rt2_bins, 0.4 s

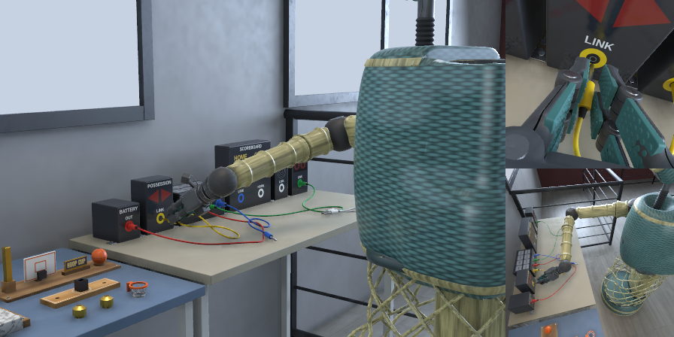R 806 195 66, 83 17 -53, 20 -98 0, 14. Base. Camera -850 1317 515, 74 -65 -15, -66 -75 0

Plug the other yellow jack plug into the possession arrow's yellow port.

0 144 131 128 128 127 128 255 128 128 128
